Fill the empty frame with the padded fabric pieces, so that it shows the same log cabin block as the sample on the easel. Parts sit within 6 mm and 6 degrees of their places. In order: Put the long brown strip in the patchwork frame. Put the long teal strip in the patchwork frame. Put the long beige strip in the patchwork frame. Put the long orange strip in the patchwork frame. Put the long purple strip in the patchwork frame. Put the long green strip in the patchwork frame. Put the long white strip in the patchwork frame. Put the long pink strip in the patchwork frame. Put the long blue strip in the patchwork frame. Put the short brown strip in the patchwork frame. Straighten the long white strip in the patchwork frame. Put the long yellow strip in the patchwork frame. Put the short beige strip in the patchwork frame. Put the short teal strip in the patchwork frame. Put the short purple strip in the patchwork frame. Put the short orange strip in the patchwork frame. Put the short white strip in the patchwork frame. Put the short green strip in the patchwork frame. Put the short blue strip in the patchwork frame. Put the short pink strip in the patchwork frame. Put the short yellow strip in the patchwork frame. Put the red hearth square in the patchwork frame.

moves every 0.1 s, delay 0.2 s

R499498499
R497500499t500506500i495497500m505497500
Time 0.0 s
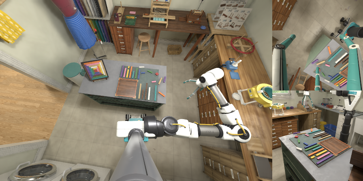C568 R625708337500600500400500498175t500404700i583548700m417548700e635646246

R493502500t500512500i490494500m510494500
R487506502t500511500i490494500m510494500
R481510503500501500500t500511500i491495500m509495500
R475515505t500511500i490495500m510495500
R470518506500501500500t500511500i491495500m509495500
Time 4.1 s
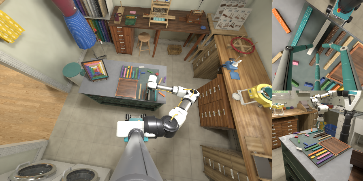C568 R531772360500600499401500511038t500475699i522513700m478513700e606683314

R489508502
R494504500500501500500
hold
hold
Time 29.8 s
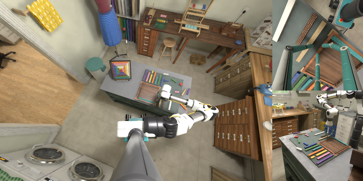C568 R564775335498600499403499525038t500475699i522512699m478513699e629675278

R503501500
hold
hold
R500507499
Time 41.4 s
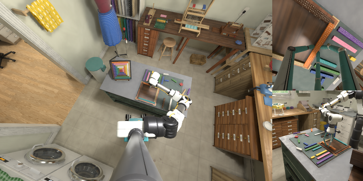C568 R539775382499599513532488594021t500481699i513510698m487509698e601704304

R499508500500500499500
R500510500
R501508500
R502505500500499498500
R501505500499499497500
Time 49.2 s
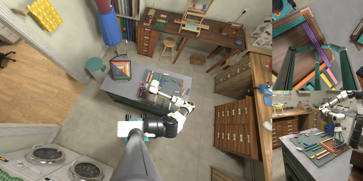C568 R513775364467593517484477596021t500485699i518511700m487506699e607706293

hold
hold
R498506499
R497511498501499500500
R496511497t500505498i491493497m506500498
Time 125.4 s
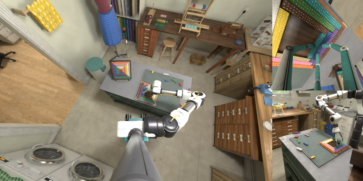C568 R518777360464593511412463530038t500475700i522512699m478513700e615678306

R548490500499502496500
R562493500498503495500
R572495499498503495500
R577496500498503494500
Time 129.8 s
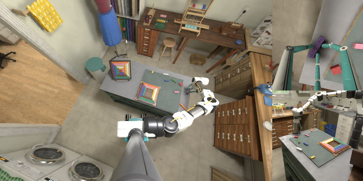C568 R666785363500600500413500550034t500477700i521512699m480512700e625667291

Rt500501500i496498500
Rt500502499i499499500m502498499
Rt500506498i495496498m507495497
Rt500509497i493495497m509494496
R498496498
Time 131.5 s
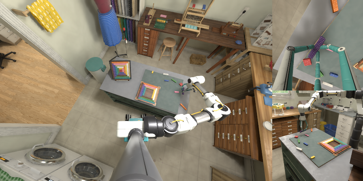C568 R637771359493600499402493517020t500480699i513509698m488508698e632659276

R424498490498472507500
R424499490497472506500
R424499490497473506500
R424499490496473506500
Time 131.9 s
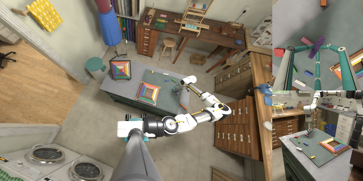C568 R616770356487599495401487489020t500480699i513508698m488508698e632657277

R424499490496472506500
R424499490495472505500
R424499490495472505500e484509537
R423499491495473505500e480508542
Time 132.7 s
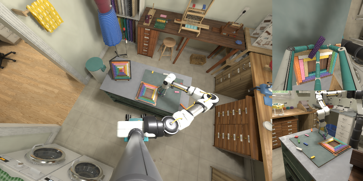C568 R563771349486596475431472433020t500480699i513508698m488508698e624663297

R428503490495475502500
R437505492495477502500
R451507493496483501500
R466508495498488501500
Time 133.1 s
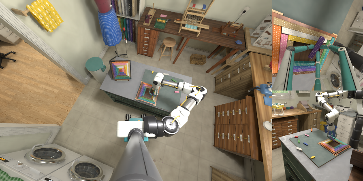C568 R540771345492593465454466418020t500480699i513508698m488508698e612668313

R481506496499493500500
hold
hold
hold
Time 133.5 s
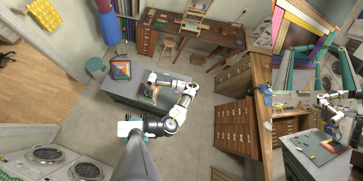C568 R530774343497592462466463414020t500480699i513508698m488508698e603671322

hold
hold
hold
R499499500
R499500500
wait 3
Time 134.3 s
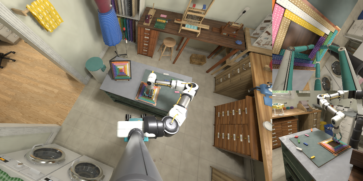C568 R530774343497592461467463413020t500480699i513508698m488508698e602672323

R499505498
R499510498501499501500
R498510498
R496506498501499502500
R497504498501500504500
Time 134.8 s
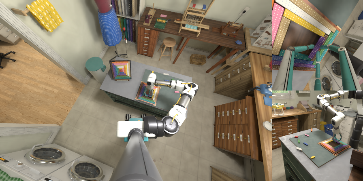C568 R530776343497592462467463413020t500480699i513508698m488508698e601673323

R499505497502500507500
R501504496503500508500
R501503496503500507500t500507498i501496500m499496500
Rt500502499i500499500m500499500
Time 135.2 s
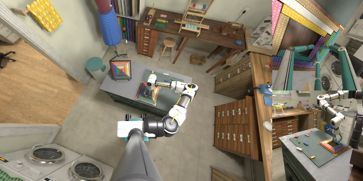C568 R529778343494592462469462413020t500480699i513508698m488508698e603674321

R499500498t500499500i501500500m499500500
Rt500499500i501501500m499500500
Rt500499500i502501500m498501500
Rt500498500i503501500m497501500
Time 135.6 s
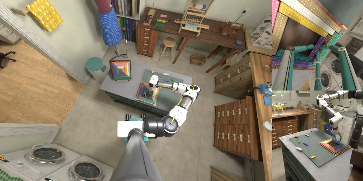C568 R529779343488593465471463412021t500479699i513509698m488508698e605675318

Rt500496500i504502500m495502500
Rt500497500
Rt500499500i503501501m495503501
Rt500501500i503501501m495502501
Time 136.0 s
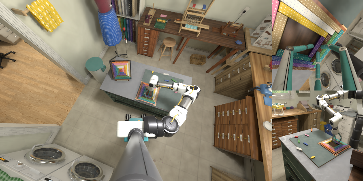C568 R529779342487593465472463412028t500475699i516510698m485510698e606675318

Ri503501501
Ri503501501
Ri503501501
hold
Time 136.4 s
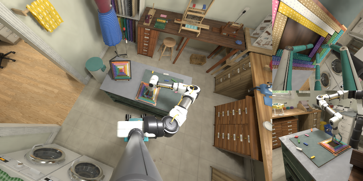C568 R529779342487593465472463412035t500475699i519512699m480512699e606675318

hold
R499493499i502500500
R500487498
R506484497501501500500e509489494
R515485494501502500500i499500500
R531488489503505499500i499500500
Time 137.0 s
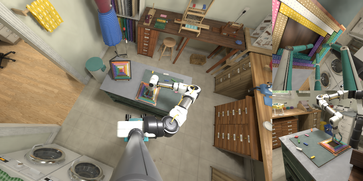C568 R529777342487593465472463412038t500475699i523513699m479512699e606674318

R545491484504507498500
R558493479505509497500
R567495476506510497500m499501500
R571496475506511497500
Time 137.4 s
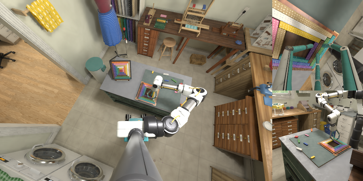C568 R540774339487594469466466412037t500475699i522513699m479512699e614670311

R572497474507511496500
R573498474506512496500
R572498475506512496500
R573498475506511495500
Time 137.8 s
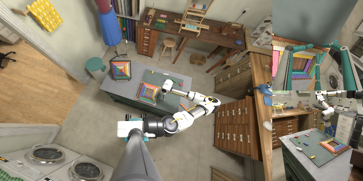C568 R563773332487596477454474415038t500475699i522513699m478513699e627665290

R573498475506511495500
R572498474506511495500
R572498475506511495500
R572498475506512494500e503481446
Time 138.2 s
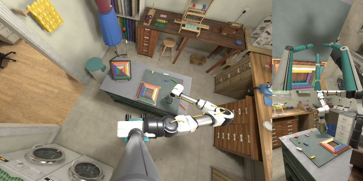C568 R587773325488598486443482420038t500475699i522513699m478513699e634658268

R573498475505512494500e501483451
R573499475505512494500e499486454
R571500475505511494500
R566503476505510494500
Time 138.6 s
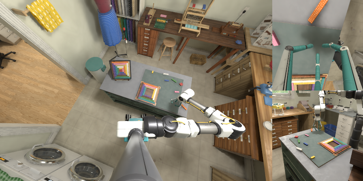C568 R608773319492599492433489427038t500475699i522513699m478513699e635650250

R559505479504509495500
R545506484503507496500
R531507488502505497500
R516505493
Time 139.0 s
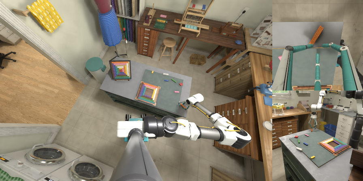C568 R632775312498600499423497436038t500475699i522513699m478513699e634647239

hold
hold
hold
hold
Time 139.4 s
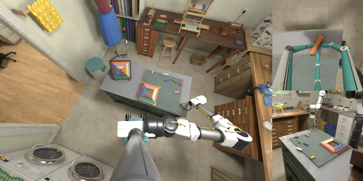C568 R639777310500600500421500438038t500475699i522513699m478513699e634646237

R499506500
R499512500
R499518500
R499521500
R499519499
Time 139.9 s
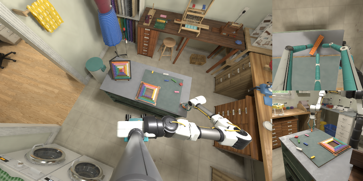C568 R639778310500600500421500438038t500475699i522513699m478513699e634646239

R499514499
R499507500
R499503499500500499500
hold
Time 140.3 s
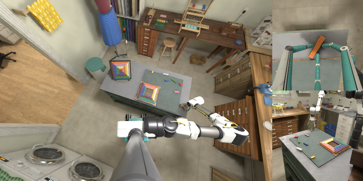C568 R639785310500600500421500438038t500475699i522513699m478513699e634648243

Rt500502500i498499500m501499500
Rt500505500i496498500m506496500
Ri496498500m508495500
Rt500505500i496498500m503498500
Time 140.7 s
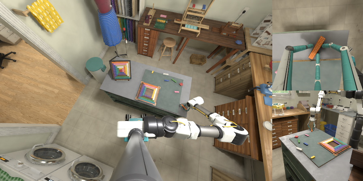C568 R639786310500600500421500438037t500476699i521512699m478513699e635648244

Rt500500501i496498500m499500500
Rt500502499i498499499m502498499
Rt500506498i494496498m508495498
Rt500507497i493495497m510494497
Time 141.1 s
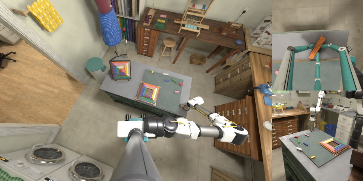C568 R639786310500600500421500438028t500479700i516510700m483510699e635648244

R498497500t500507498
R498490500t500508498i496495499m503495499
R499481499i499496500m501494500
R499471499i500496500e498496483
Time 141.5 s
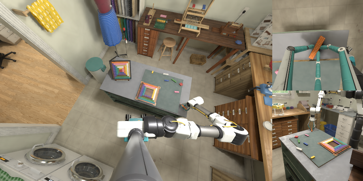C568 R639786310500600500421500438019t500480699i511509698m490509698e635648243

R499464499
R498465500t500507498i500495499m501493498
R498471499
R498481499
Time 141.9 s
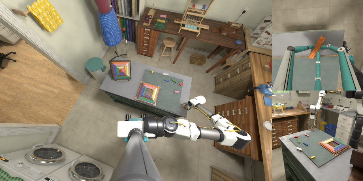C568 R639777310501600500421501438020t500480699i511509698m489509699e634647238

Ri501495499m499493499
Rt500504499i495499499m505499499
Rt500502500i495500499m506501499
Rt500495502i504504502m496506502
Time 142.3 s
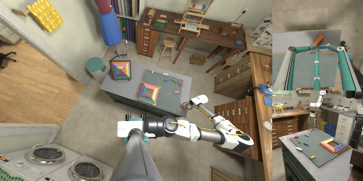C568 R639771310500600500421500438012t500487697i512504697m489502697e633645234

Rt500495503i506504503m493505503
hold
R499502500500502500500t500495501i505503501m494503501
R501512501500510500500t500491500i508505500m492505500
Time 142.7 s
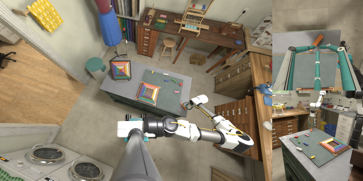C568 R639771310500600500421500438017t500484699i513507699m488507699e633645234

R502520502500515500500i507504500
R502517502500513500500
hold
Rm499500500
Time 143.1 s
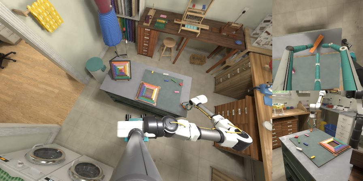C568 R639775311500600500415500447037t500475700i521512700m479512699e634646237

hold
hold
R498506500
R498512500
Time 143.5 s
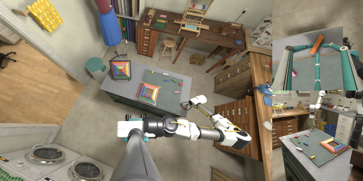C568 R640777311500600500413500450038t500475700i522513700m478512699e634647238

R499518499
R499520499
R499518499
R498514500
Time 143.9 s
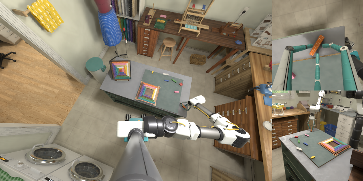C568 R640781311500600500413500450038t500475700i522513700m478512699e634648240

R499508499
hold
hold
Rt500504500i497498500m502499500
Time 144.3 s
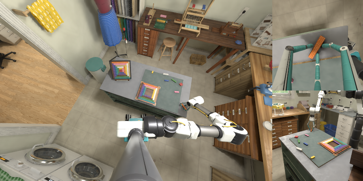C568 R640786311500600500413500450038t500475700i522513700m478512699e635649244

Rt500506500i495497500m504498500
Rt500506500m504498500
Rt500505500i495497500m504498500
Rt500501500i499499500m504498500
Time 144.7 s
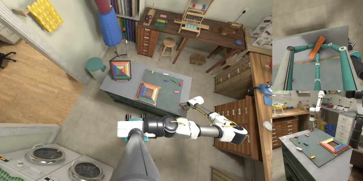C568 R640786311500600500413500450030t500479700i518511700m481511699e635649244

Rt500503499i497498499m502499499
Rt500508497i492495497m506496497
Rt500509497i491494496m507495497
R499497499m506494498
R499490499i497494499m503494499
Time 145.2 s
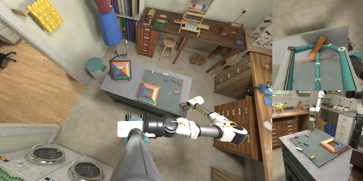C568 R640786311500600500413500450025t500481700i516510699m484511699e635649244

R499481499i500494500
R498471499m501494499
R498465499e497494479
R498466499
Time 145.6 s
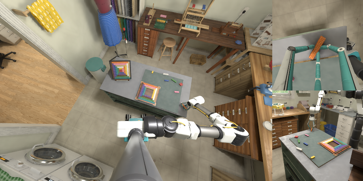C568 R640783311500600500413500450020t500482699i512509698m487510698e634648243

R499471499
R499480500i500493499m500494499
hold
hold
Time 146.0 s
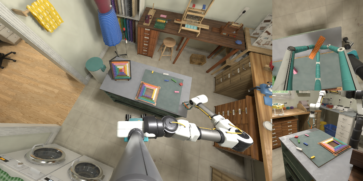C568 R640772311500600500413500450021t500481699i512509699m487509698e633646236

R499498499i501494499m499494499
hold
hold
B499499502
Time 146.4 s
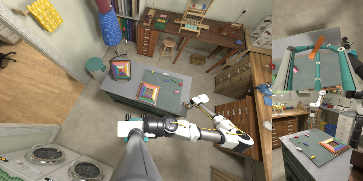C568 R640771311500600500413500450021t500481699i512509698m486509698e633645235

B497496508
B493492517
B489487527
B486483536
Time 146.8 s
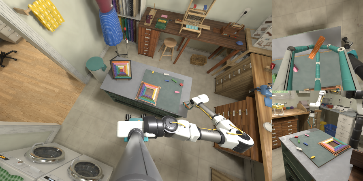C568 R640770311500600500413500450021t500481699i512509698m486509698e634645234

B484479544
B481475551
B478472558
B476469564
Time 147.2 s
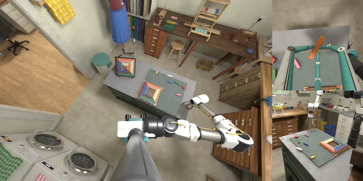C568 R641771311500600500413500450021t500481699i512509698m486509698e635645235

B474467569
B472464574
B471463577
B471461579
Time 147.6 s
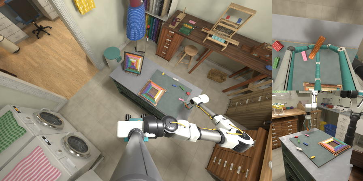C568 R641771311500600500413500450021t500481699i512509698m486509698e632645233

B471461580
Rt500510497 B471461581
B471461580
B471462577
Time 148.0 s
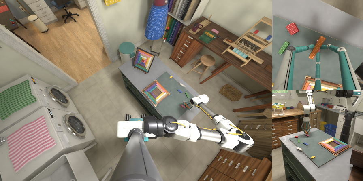C568 R641771311500600500413500450021t500481699i512509698m486509698e632645233

B473464574
B474466570
B476469564
B478472558
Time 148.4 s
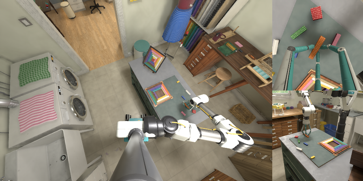C568 R640771311500600500413500450021t500481699i512509698m486509698e631645233

B481475552
B483479545
B486483536
B489487527
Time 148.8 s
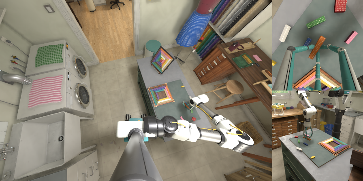C568 R639771311500600500413500450021t500481699i512509698m486509698e631645234

B493491519
B496496510
hold
hold
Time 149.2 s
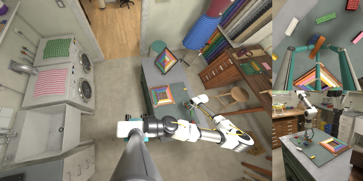C568 R638771311500600500413500450021t500481699i512509698m486509698e631645235

hold
hold
hold
R494500502499496501500
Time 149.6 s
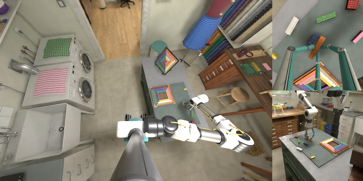C568 R639770311500600500413500450021t500481699i512509698m486509698e633645235

R485500506498491502500
R470500514496483503500
R457501521493475505500
R445502526491468506500
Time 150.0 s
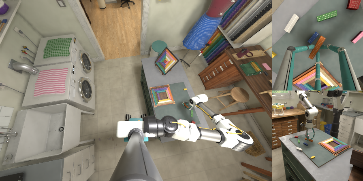C568 R637771312499600499416498445021t500481699i512509698m486509698e633645236

R437502530489463506500
R432501532487461505500
R429500533486460503500
R428500532486459502500
